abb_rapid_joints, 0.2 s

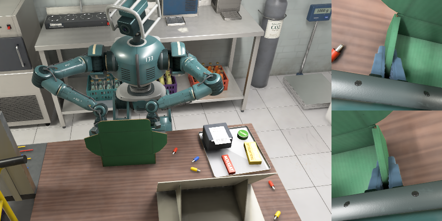R joints 109 42 -125 120 57 -59 89, 485 -172 41, 51 0 -86, 1 -100 0, 8. L joints 97 27 -109 115 -125 75 -82, 478 68 47, 53 1 -85, 1 -100 0, 8. Torso joints 368. Base. Camera 1486 67 1132, -77 4 -64, 6 100 0
T_ROB_R: MoveAbsJ [109.0,42.3,-125.2,120.2,56.7,-59.1,89.3], vmax, fine, tool0;
T_ROB_R: g_MoveTo 8.0;
T_ROB_L: MoveAbsJ [96.9,26.7,-109.0,115.1,-124.6,74.9,-82.2], vmax, fine, tool0;
T_ROB_L: g_MoveTo 8.1;
Set_torso [368.1];
Set_base [0.0,0.0,0.0];

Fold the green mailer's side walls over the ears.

T_ROB_R: MoveAbsJ [108.0,41.4,-125.0,117.1,57.5,-57.8,87.6], vmax, fine, tool0;
T_ROB_R: g_MoveTo 0.0;
T_ROB_L: MoveAbsJ [96.2,26.5,-109.2,111.9,-123.4,73.3,-84.9], vmax, fine, tool0;
T_ROB_L: g_MoveTo 0.3;
